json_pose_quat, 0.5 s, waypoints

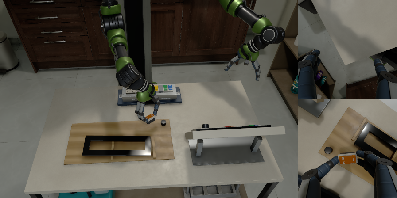R 582 -317 885, 35 -8 -93, 10 -99 12, 40, tips 0 -28 144, 12 29 146, -12 29 146. L 658 171 957, 0 0 -100, -86 -51 0, 126, tips 0 75 145, 12 -74 147, -12 -74 147. Base. Camera 1206 -717 1762, -59 37 -72, 55 83 -2
{"right": {"position": [0.582, -0.317, 0.885], "rotation": [0.050, 0.982, 0.061, 0.174], "gripper": 0.040, "thumb": [0.000, -0.028, 0.144], "index": [0.012, 0.029, 0.146], "middle": [-0.012, 0.029, 0.146]}, "left": {"position": [0.658, 0.171, 0.957], "rotation": [0.000, -0.868, 0.496, 0.001], "gripper": 0.126, "thumb": [0.000, 0.075, 0.145], "index": [0.012, -0.074, 0.147], "middle": [-0.012, -0.074, 0.147]}, "base": [0.000, 0.000, 0.000]}

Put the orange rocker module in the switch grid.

{"right": {"position": [0.543, -0.289, 0.915], "rotation": [0.172, 0.835, 0.465, 0.239], "gripper": 0.025, "thumb": [0.000, -0.006, 0.137], "index": [0.012, 0.010, 0.141], "middle": [-0.012, 0.009, 0.141]}, "left": {"position": [0.657, 0.171, 0.958]}}
